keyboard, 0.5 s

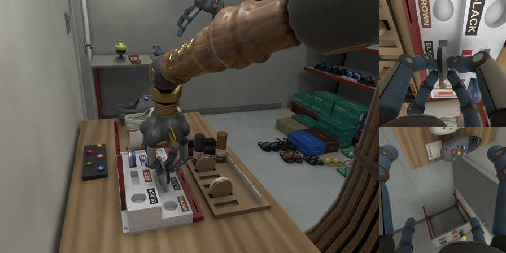R 34 117 1249, -37 91 16, -68 -39 62, 195, tips 0 -110 179, 109 0 179, 0 109 179, -109 0 179. L -61 425 682, -4 99 14, -48 10 -87, 24, tips 0 22 177, 21 -4 176, 2 -21 176, -20 3 177. Camera 531, 1 40 91, 100 -3 0

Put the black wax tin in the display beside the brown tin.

L> a2 f21 e1 x15
